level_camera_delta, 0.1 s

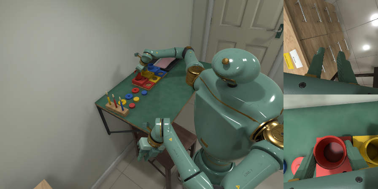R -120 729 1132, -48 84 25, 45 0 89, 53. L -77 713 383, -49 86 -13, 83 50 22, 25. Base. Camera 1782, -8 65 76, 99 12 0

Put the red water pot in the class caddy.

R500503500500500500490 L500500500 B500500500
